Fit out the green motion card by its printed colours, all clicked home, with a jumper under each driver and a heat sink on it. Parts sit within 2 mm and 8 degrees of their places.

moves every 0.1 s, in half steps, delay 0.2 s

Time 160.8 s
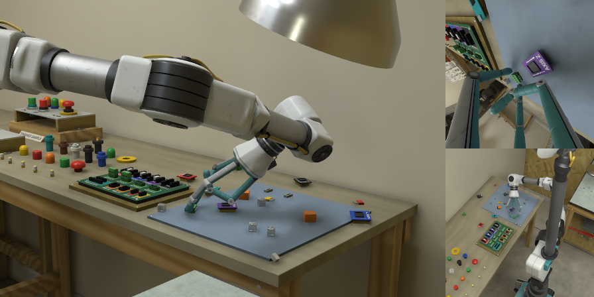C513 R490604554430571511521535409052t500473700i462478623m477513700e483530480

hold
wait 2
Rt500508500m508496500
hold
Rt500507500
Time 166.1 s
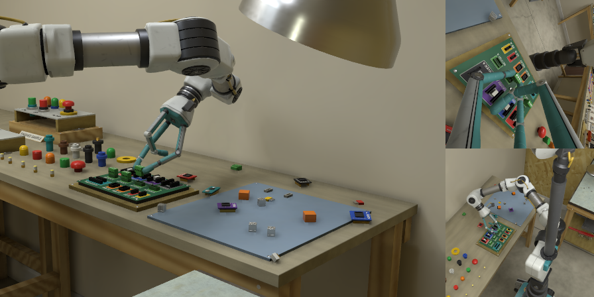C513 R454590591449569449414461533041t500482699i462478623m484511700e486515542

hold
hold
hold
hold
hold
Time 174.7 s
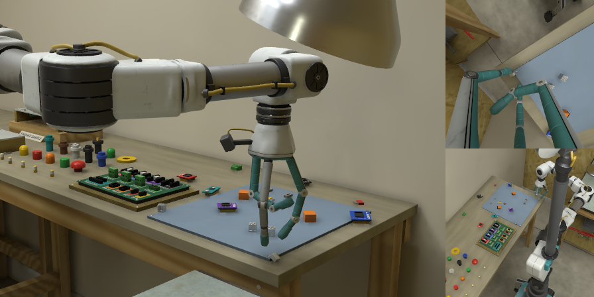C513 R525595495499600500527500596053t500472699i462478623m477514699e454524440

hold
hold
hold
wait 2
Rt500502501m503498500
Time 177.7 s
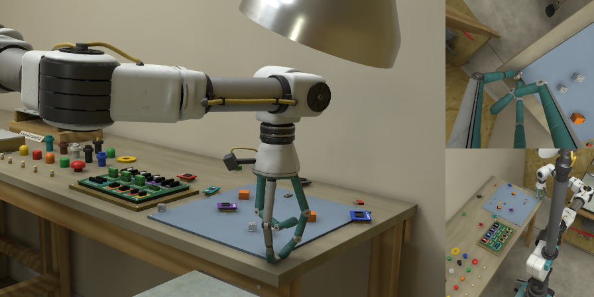C513 R526603494500600500529500596037t500485700i462478623m486508700e455523440

hold
Rt500504499m504498499
Rt500505499m505496499
Rt500506498
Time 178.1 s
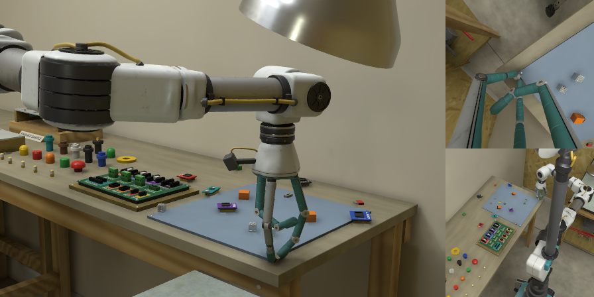C513 R526603494500600500529500596034t500488700i462478623m489507700e455523440

Rm505494498
Rt500506498m504494498
Rm504493498
hold
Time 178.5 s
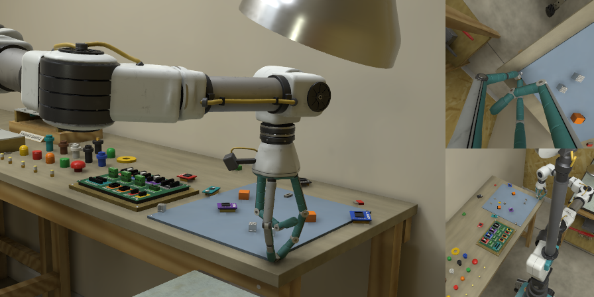C513 R526603494500600500529500596032t500489700i462478623m489507700e455523440

hold
R496494499
R496490499
R496482499
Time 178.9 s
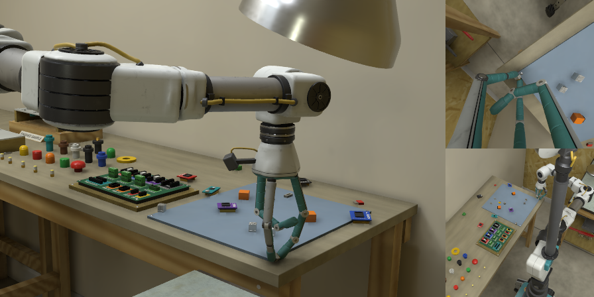C513 R526603494500600500529500596033t500489700i462478623m489507701e455523440

R498474501
R498470501
R498470501
R496478501
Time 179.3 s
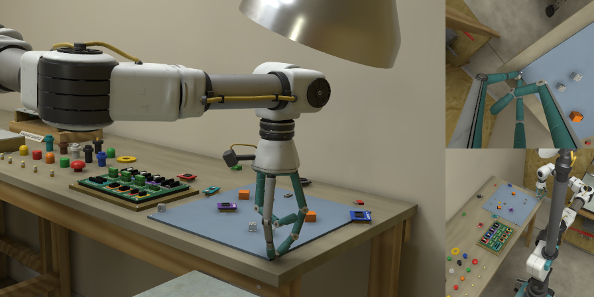C513 R526600494500600500529500596033t500489700i462478623m489507701e454523440

R496486501
R496492499
hold
hold
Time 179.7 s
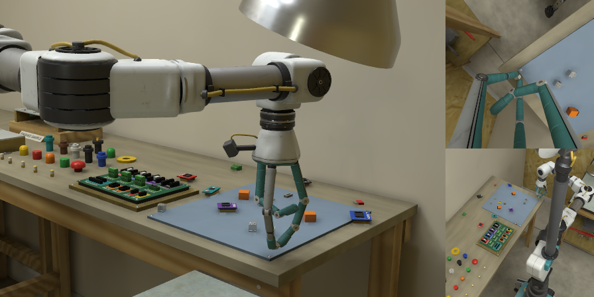C513 R526597494500600500529500596033t500489700i462478623m489507701e454523440

hold
hold
R498496505501496497500
R497496516501492496500
R496494537502476487500
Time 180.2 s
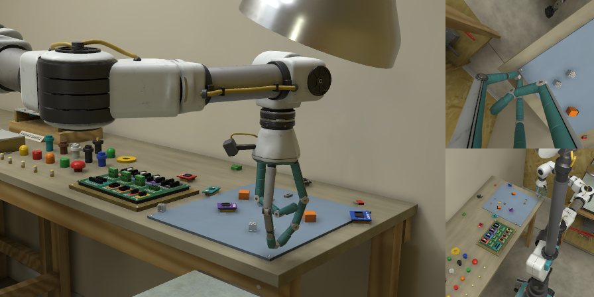C513 R526597494500600500529500596033t500489700i462478623m489507701e454523440

R495492563501460478500e502504499
R494488591501442468500e500504500
R493486611497430461500e506502504
R492486622492424454500e512498509
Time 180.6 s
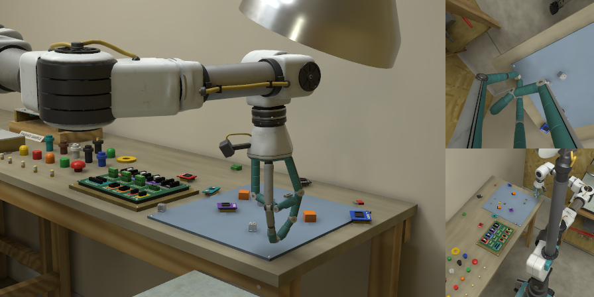C513 R527596504512599502508497600033t500489700i462478623m489507701e454523440

R491488624488422453500e521496518
R491492620483426453500
R493494611480434456500
R494500591483446464500
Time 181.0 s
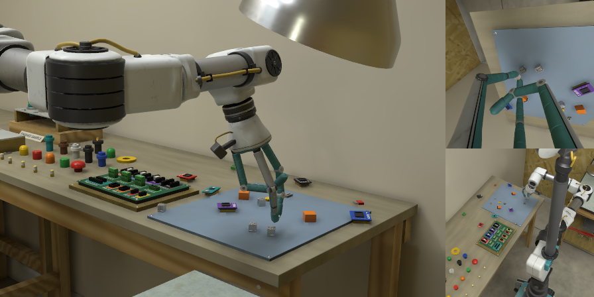C513 R528594526537592506462509592033t500489700i462478623m489507701e458523443

R495508570486460471500
R496524542491476482500
R495534523494486489500
R497532510
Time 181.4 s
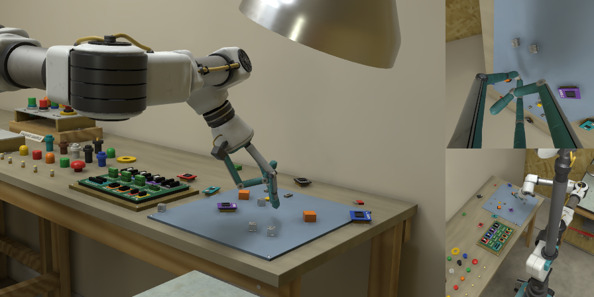C513 R529595540553585510442527577033t500489700i462478623m489507701e464521448

R497522503
R498510501
R497504499
R497506499
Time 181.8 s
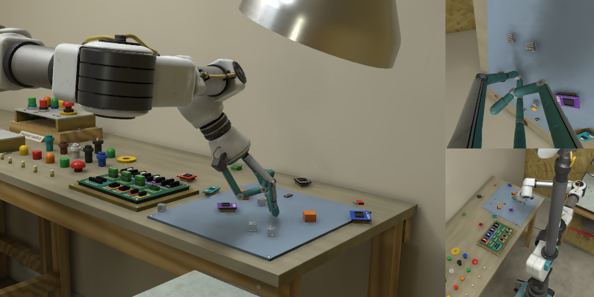C513 R529600541554584510440529575033t500489700i462478623m489507701e465521450

R497508499
R496510501
R496510501
hold
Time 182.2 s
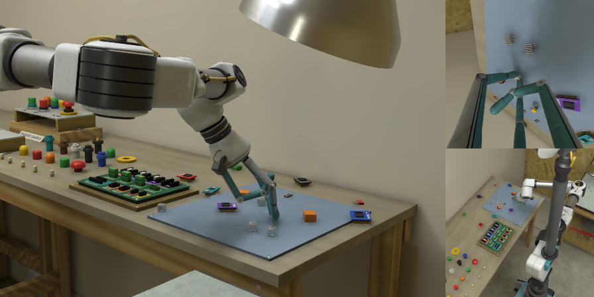C513 R529602541554584510440529575033t500489700i462478623m489507701e465521450

R497502499
Rt500499500
hold
Rm505495498
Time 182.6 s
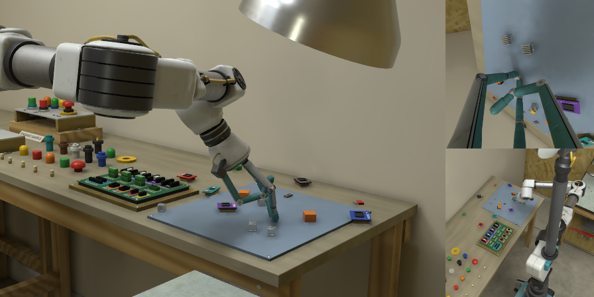C513 R529603541554584510440529575033t500489700i462478623m488506701e465521450

Rt500504499m504497498
Rt500506499
Rt500498499m497502499
Rt500498499
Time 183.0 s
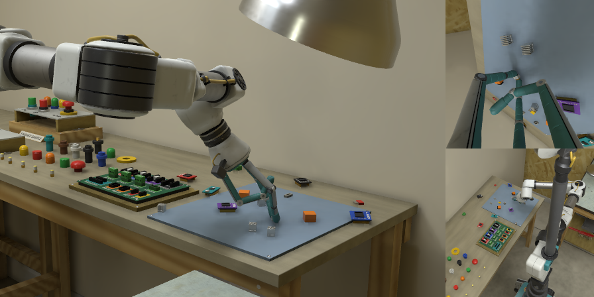C513 R529603541554584510440529575034t500487700i462478623m488505700e465521450

Rt500498499m497501499
Rt500496500m495502500
Rt500495500m496503500
Rt500495501m497504501
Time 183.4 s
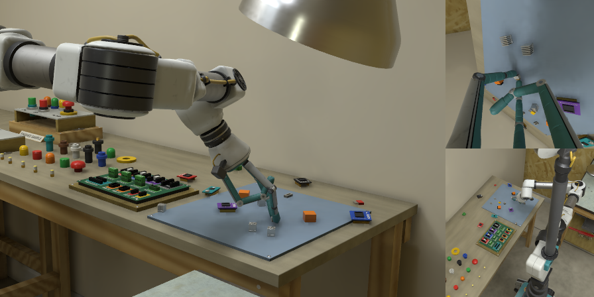C513 R529603541554584510440529575039t500484699i462478623m484507699e465521450

Rt500496500
hold
hold
hold
R498490501
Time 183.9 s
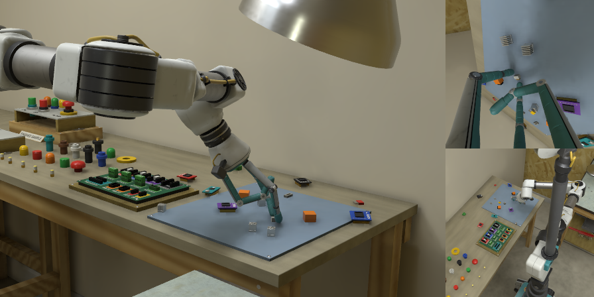C513 R529603541554584510440529575046t500478699i462478623m481511700e465521450

R498478501
R497462499
R496452499
R496456501
R496470501
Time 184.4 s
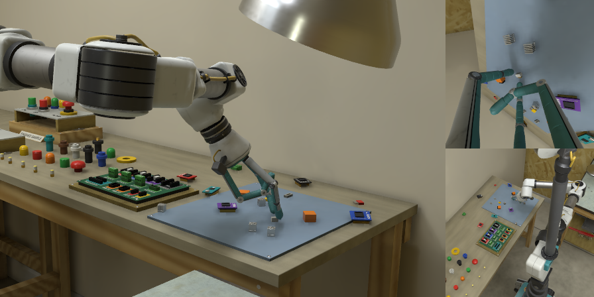C513 R529599541554584510440529575046t500478699i462478623m481511700e465521449

R498484501
hold
hold
hold
